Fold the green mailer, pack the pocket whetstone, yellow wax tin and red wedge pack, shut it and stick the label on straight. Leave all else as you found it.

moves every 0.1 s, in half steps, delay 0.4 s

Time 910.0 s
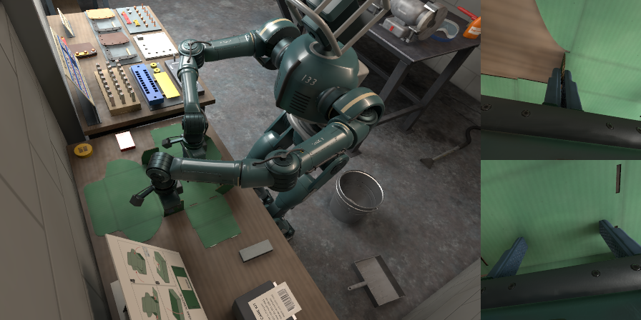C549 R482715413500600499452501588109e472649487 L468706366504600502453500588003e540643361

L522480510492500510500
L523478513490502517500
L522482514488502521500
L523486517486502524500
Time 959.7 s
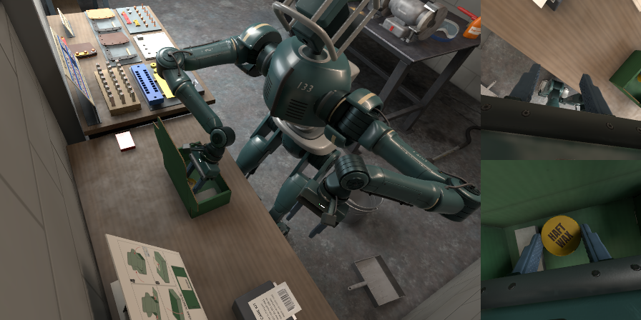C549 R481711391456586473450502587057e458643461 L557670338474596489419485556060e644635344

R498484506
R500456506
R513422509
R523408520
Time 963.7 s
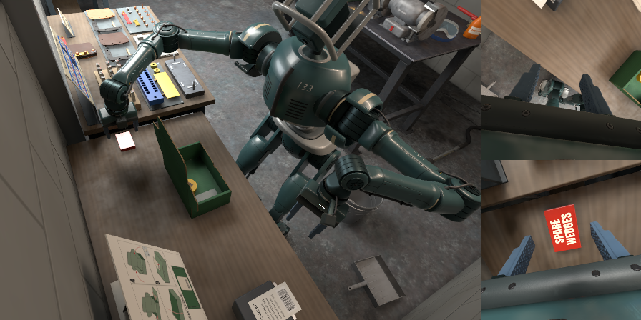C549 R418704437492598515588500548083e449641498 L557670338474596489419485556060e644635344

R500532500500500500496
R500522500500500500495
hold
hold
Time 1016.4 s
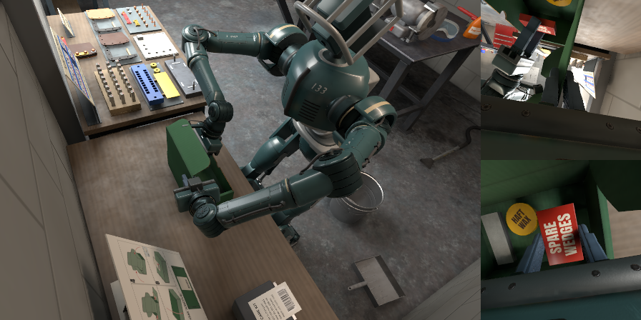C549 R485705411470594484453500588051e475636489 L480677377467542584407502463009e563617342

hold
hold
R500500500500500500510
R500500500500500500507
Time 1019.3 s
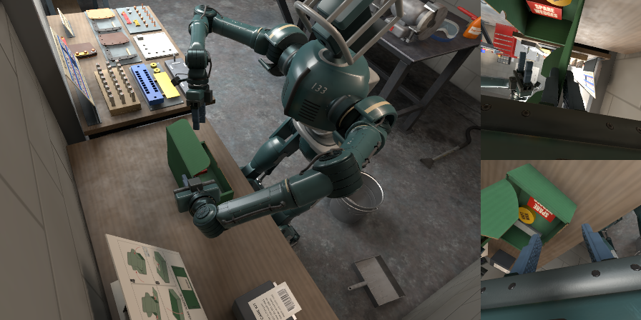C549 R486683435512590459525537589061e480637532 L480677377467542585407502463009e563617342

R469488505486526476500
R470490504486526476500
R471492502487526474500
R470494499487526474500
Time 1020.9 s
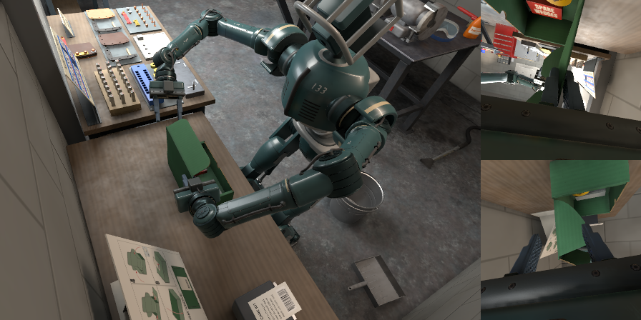C549 R460677429518550415596510526061e486645543 L480677377467542585407502463009e563617342

hold
hold
R510500483500498500500 L500500500500500500490
R521500464500494500500
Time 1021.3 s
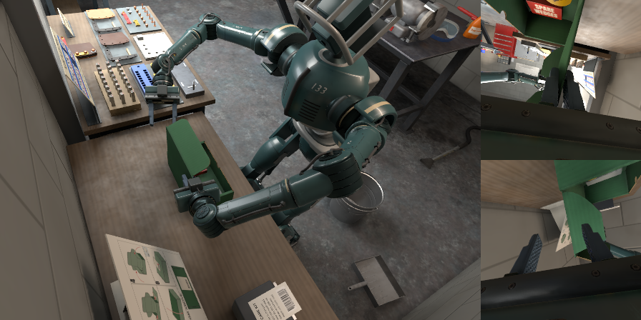C549 R457678426513542410599500514061e485648541 L480677377467542585407502463009e563617342

R524500458500486500500
R519500463500480500500
R516500468500474500500
R512500470500468500495
R514500471500468500500
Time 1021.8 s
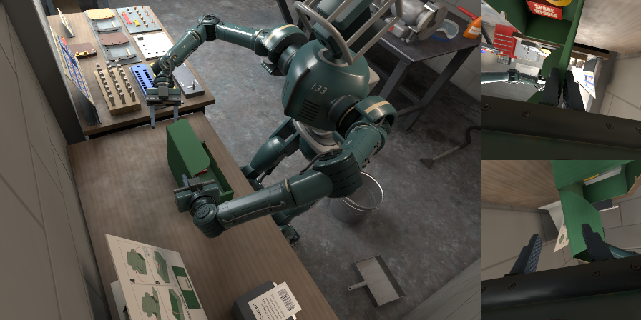C549 R459678422515542411599500516061e484648539 L480677377467542584407501463008e563617342

R517502471500472500485
R519500472500482500500
R517500475500494500481
R515500474
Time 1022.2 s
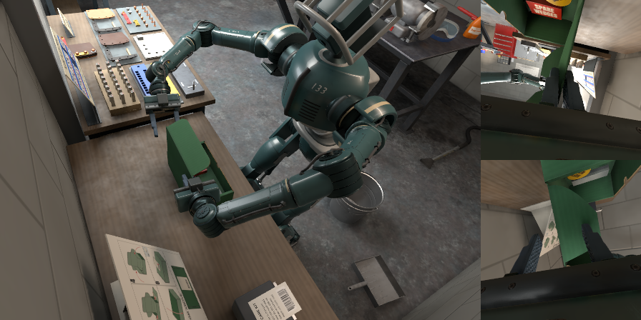C549 R463678415531542415594500535057e480651529 L480677377467542584407501463008e563617342

R511502472500500500481
R507500472500490500500
R502500473500480500480
R500500479500480500500
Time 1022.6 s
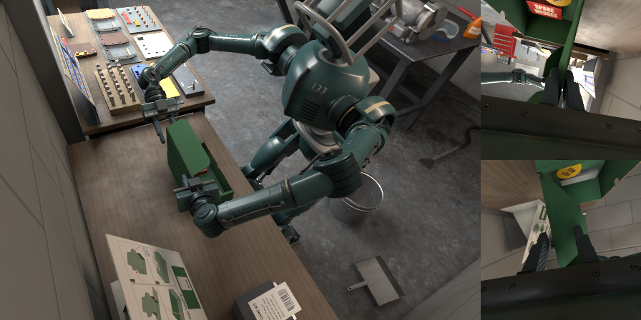C549 R466678410543542420588500548038e477653520 L480677377467542584407502462008e563617342

R502500489500486500500
hold
hold
hold
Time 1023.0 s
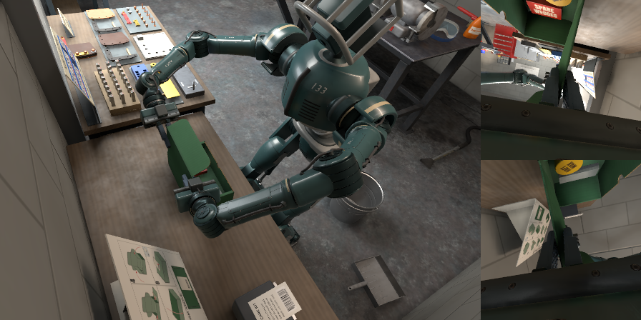C549 R468678404547542422586500552011e476653513 L480677377467542584407501463008e563617342

R506500497499498502500 L500500507500502500500
R514502499493498512500 L507502511494502510500
R521502503486498524500e504498533 L516502516487502523500
R527504506485498530500e507498541 L521504519485502530500
R527504506485498530500e508500539 L520504518485502530500
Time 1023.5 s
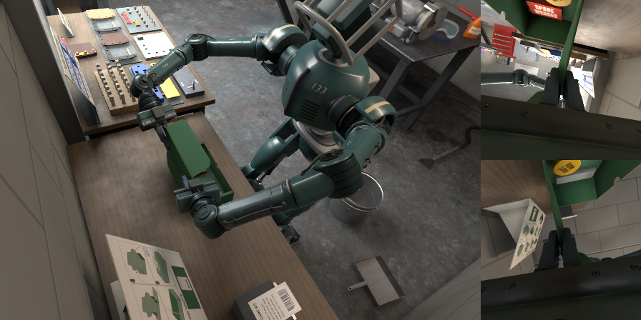C549 R467678403553542426581500558008e475653509 L480677376466542584408501462008e563617342

R527506506484498532500 L519506520485502530500
R527508506482498531500 L519508520485502530500
R527508506482498531500 L519508520485502530500
R525510505485498530500 L517510519486502529500
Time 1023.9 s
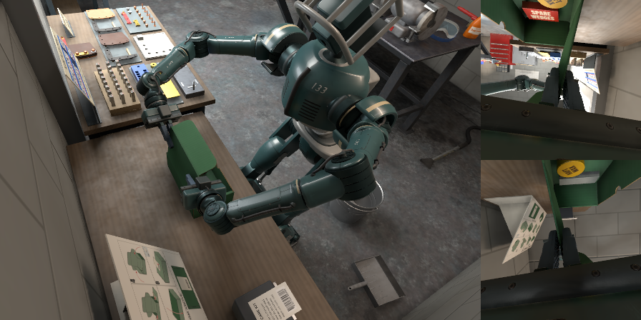C549 R469678404548544424581513558008e476653515 L483678377461543581408488462008e569615339

R525512505484496532500 L517512519485502530500
R525512505484496532500 L516512516483502529500
R525514505484498532500 L516514516483502529500
R523516504485498530500 L513516517485502530500
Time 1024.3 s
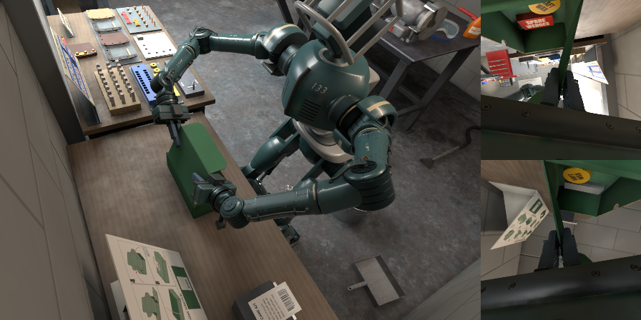C549 R474680407536544418574540554008e478654523 L487679380450543575415461465008e578615334

R523518504484496532500 L513518517485502530500e528542484
R522516501485496530512 L513516514486502529500e523536488
R516510500492496518500 L507510511490502517500
hold
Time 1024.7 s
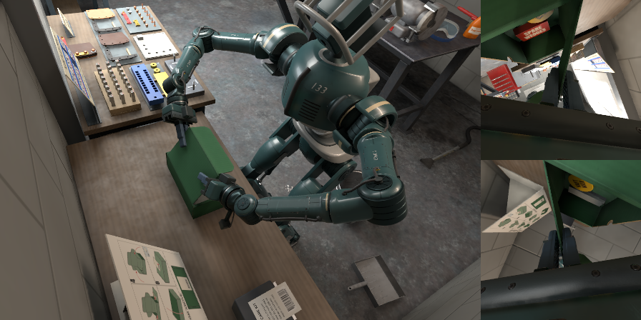C549 R477682408528541413565559549008e481656530 L491682381442540571424442471008e586621329

R500500500
R500498504 L501502503
R494488531
R487476559
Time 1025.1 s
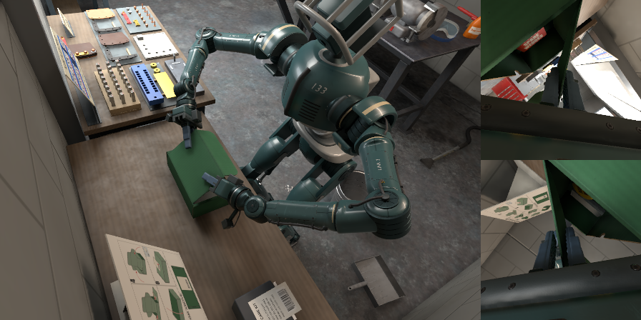C549 R481686409520536409549576541020e484659534 L493685384434534567438424478008e591628326

R483468573
R484466572500500500503
R486468557507506495500
R490472538518514489500
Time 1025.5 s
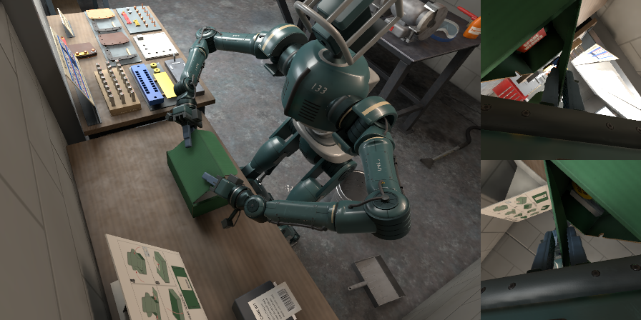C549 R481685410521537409549577542020e484659536 L493685384434534567439424479008e591628326

R492472526522518485500
R494474522525520484505e501458510
R495476520528520484500
R495474518528520484503
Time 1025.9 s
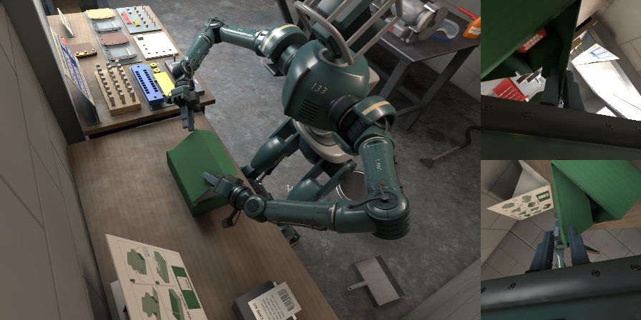C549 R478679425520537409549576542023e491654547 L493685384434534567439424479008e591628326

R496474514527520481500
R498476511527522481503
R503480506526522483500
R506484501528520484505
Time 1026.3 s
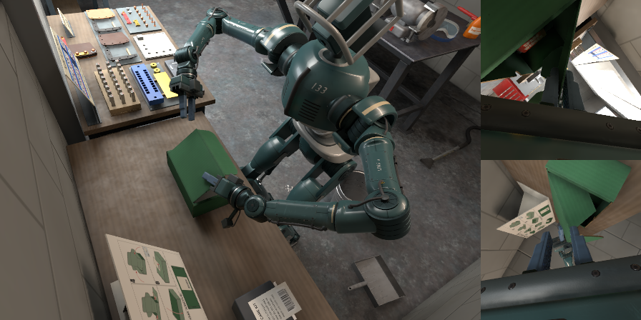C549 R477672431512553416564561547028e491645550 L493685384434534567439424479008e591628326

R516490488529518489500
R524496470531516495504
R537510447531512502500
R548522428531510506505e452466383
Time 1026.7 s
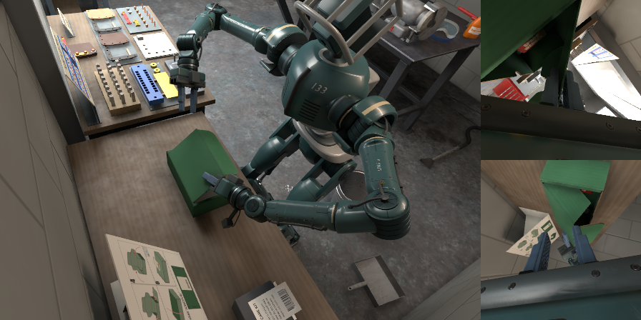C549 R476668434508568427578542547034e489641547 L493685384434534567439424479008e591628326

R554530418530510508500e459462366
R555530416530510508505e473462351
R556528419532508509500
R552526426528508507500
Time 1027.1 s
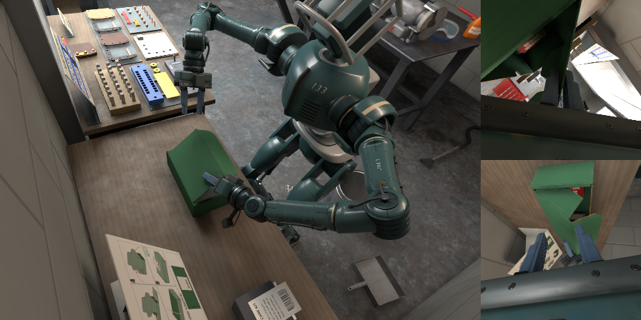C549 R480667430504581441584529545043e481636533 L493685384434534567439424479008e591628326

R535516451518504505500
R513506482
R500500500500500500500
hold
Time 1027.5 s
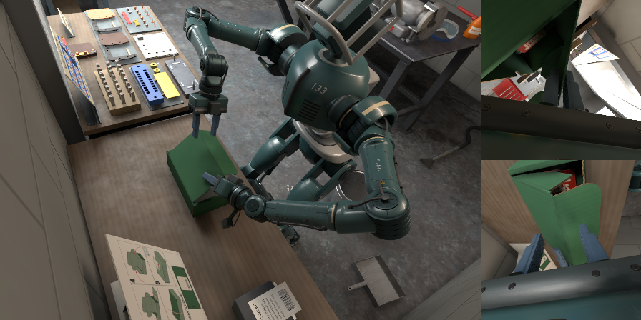C549 R493674411495593465586522546053e474628503 L493685384434534567439424479008e591628326

R502502501497500501500
R503510502494500510500 L498500499501500498500
R504520505488500521500 L498498499502500497500
R502518501486500524500
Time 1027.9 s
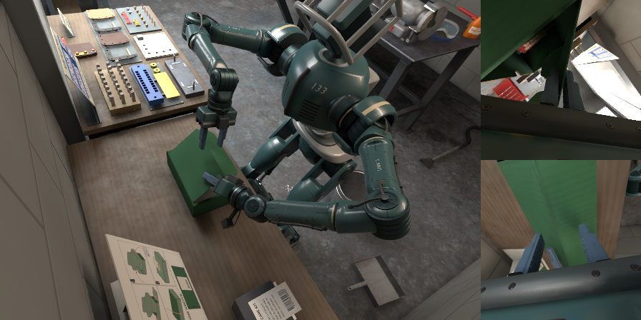C549 R497676405491596473586521546053e475626491 L493685384434534567439424479008e591628326

R497514498486500524500
R495514497489500524500
R493514496489500519500
R486518492495500509500 L500502500499500502500
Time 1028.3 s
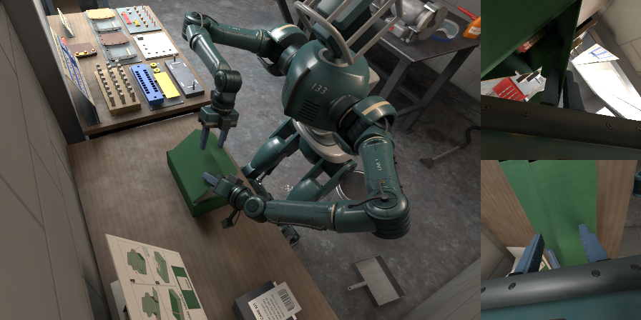C549 R498677406486594470585527545053e475626492 L493685384435534568438424479008e590628326

R478520490503500495500 L502502501498500503500
R475522488511500481500 L502502501498500503500
R475520488515500474500 L503504502498502503500
R478518490515500474500 L505506503495502509500
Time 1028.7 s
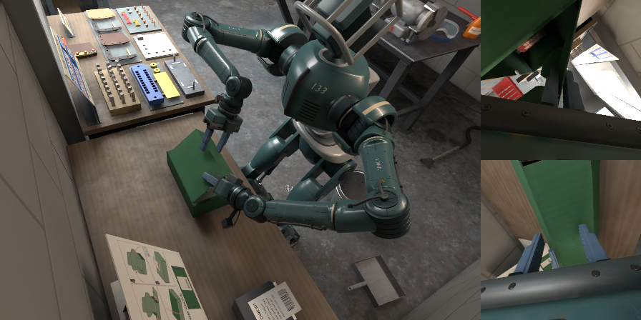C549 R497681405469586460578547541053e475627492 L493685384435534568438425478008e590628326

R483514493511500476500e501508491 L507510504492502514500
R487514495507500483500 L510512506491504516500e512522495
R495516497504500493500 L511514509488504516500e508522498
R498514499498500503500 L511514509489506515500e505520499
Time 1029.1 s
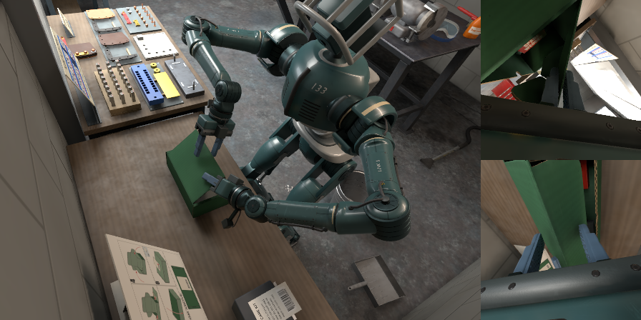C549 R493685403479592465583535544054e475630491 L493686384433534567440423479008e591629326

R500510500494500510497 L509512508490506513500e503518499
R500506500 L508512509490504513500e505520499
R502506501497502505500 L509514508489504515500e507522500
R505504503497502505500e500504500 L508510507e504514500
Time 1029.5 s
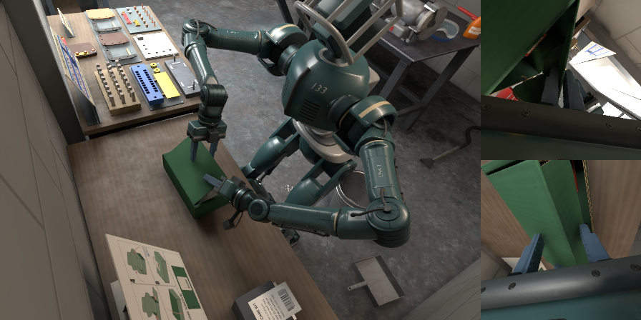C549 R491688402492596472586521546055e475632490 L494687384429530564448417482009e595635325

R507502504495500504500e500496504 L506506506e500502500
R506500501496500502500 L504504505497504501500e495498501
Le496494500
hold
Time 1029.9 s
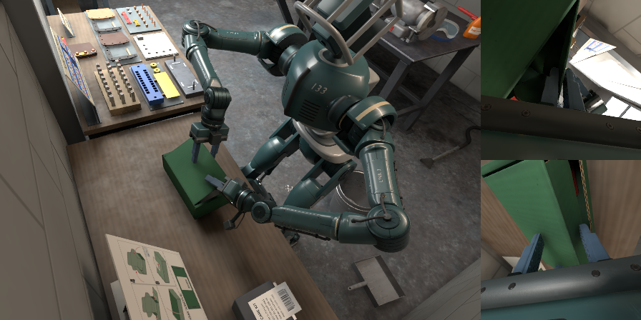C549 R492691403487594470585526546055e475633491 L495690385426526562458410488008e597641324

R500500500
hold
L501502503498502499511
hold
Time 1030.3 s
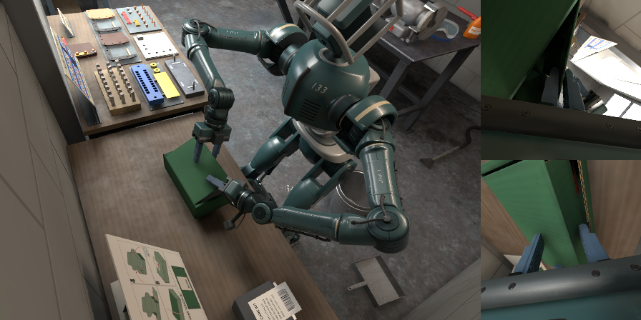C549 R493691403485594468584529545054e474632491 L496690385427525563460409489008e597641324

hold
hold
L502498497
L519492483
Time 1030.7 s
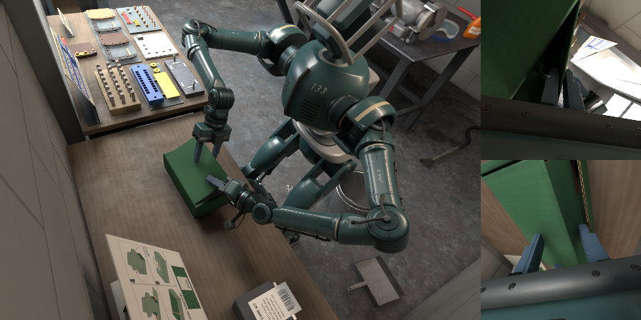C549 R493691404485594468584529545054e474632491 L496690385427525563460409489008e597641324

L537486468
L547482458
L545484457
L539492453497496498500
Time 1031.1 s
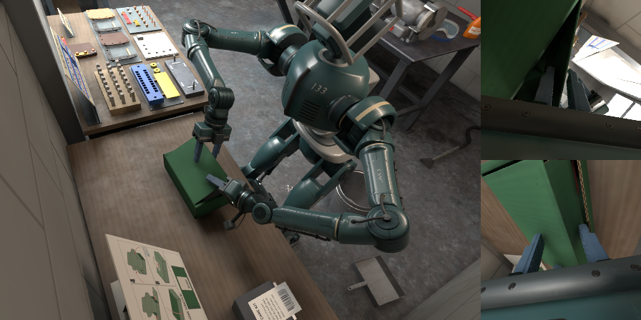C549 R493691404485594468584529545053e475632491 L496690385427526563459409491020e597640324

R500504500501500498508 L530504448493490496500
R507506504509494489500 L516518440487482490500
R516508509515490478517 L502532432480474486500
R519510511517490471500 L494538430478472485500
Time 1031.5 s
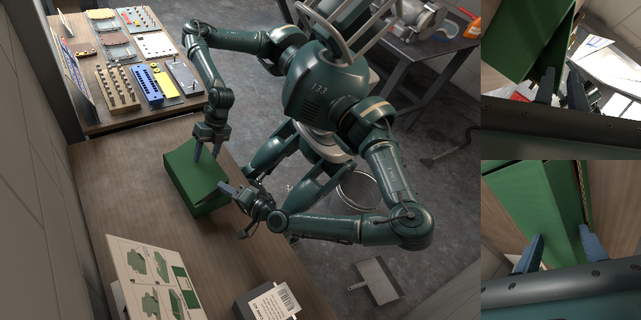C549 R493691403485593468584529545054e474632491 L506687376427526563459409491019e607635324

R519514511518492469505 L495540428478472485500
R516518509519494467500 L495538428477470484500
R512522507518498469500 L497536429476470486500
R509526505513498477500 L502520432477470487500
